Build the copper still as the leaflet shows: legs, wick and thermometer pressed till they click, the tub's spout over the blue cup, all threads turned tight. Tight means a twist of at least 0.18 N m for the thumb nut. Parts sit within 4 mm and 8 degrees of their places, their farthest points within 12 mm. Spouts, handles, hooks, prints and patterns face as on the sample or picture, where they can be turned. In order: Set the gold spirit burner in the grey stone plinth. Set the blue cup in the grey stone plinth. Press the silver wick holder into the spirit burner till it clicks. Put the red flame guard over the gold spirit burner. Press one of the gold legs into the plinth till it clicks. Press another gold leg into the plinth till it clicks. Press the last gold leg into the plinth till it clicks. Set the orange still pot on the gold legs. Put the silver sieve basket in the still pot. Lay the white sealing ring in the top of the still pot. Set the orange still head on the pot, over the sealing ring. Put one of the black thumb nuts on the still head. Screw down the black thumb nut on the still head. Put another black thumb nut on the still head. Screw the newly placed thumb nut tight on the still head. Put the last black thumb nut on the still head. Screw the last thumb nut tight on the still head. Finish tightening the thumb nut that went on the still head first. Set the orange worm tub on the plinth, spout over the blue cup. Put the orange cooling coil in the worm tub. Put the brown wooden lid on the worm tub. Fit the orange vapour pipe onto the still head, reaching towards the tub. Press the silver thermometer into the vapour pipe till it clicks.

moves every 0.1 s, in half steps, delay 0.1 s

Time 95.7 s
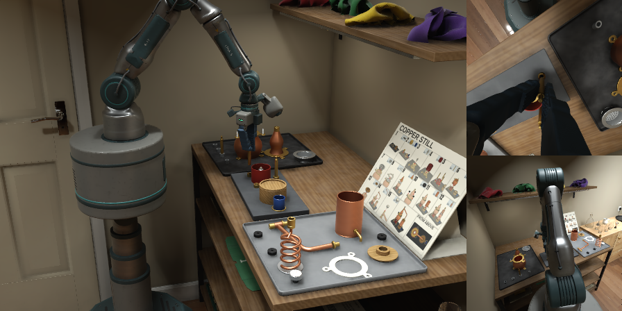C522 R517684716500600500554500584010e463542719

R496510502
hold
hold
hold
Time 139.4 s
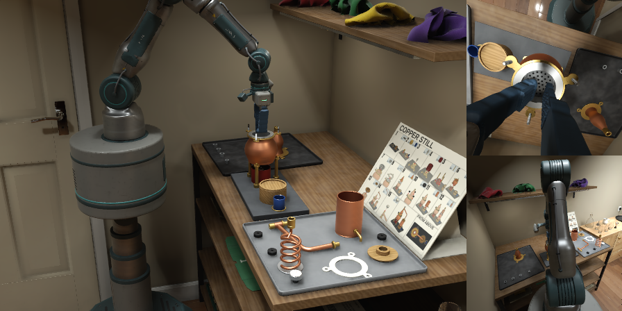C522 R526659707500600500479500598014e452534716

R531468451502512499500
R545478429502518499500
R553488414502522499500
R556498411502526499500
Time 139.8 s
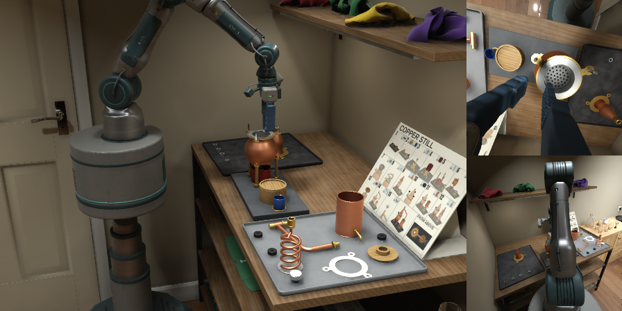C522 R535654694501600502490498600036e456537710

R554514412502528499500
R552530417500526500500
R542552433500526500500
R529568452500524500500
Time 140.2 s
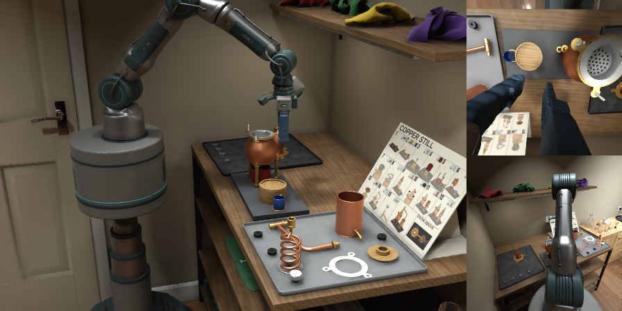C522 R546661677500600503510497599036e467548701

R516570473500516500500
R506560489499510498500
R501542497
R498526501499502498500
